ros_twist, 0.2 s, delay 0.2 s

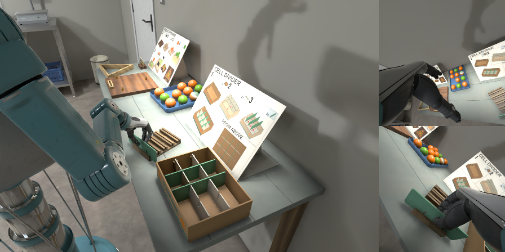R 396 -140 61, 7 -1 -100, 98 -18 7, 13, tips 15 33 124, 21 61 125, 4 61 125. L 473 -14 593, 0 0 -100, -100 0 0, 96, tips 15 12 123, 21 -106 124, 4 -106 125. Base. Camera -80 -711 623, 67 48 -56, 58 -81 0

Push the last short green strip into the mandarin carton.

right_twist: {linear: {x: 0.000, y: 0.000, z: 0.000}, angular: {x: 0.00, y: 0.00, z: 0.00}}
right_gripper: {position: 0.000}
right_thumb: {thumb_x: 0.001, thumb_y: 0.012, thumb_z: 0.000}
right_index: {index_x: 0.000, index_y: -0.021, index_z: 0.001}
right_middle: {middle_x: 0.000, middle_y: -0.017, middle_z: 0.001}
left_twist: {linear: {x: 0.000, y: 0.000, z: 0.000}, angular: {x: 0.00, y: 0.00, z: 0.00}}
left_gripper: {position: 0.096}
left_thumb: {thumb_x: 0.000, thumb_y: 0.000, thumb_z: 0.000}
left_index: {index_x: 0.000, index_y: 0.000, index_z: 0.000}
left_middle: {middle_x: 0.000, middle_y: 0.000, middle_z: 0.000}
cmd_vel: {linear: {x: 0.000, y: 0.000}, angular: {z: 0.00}}
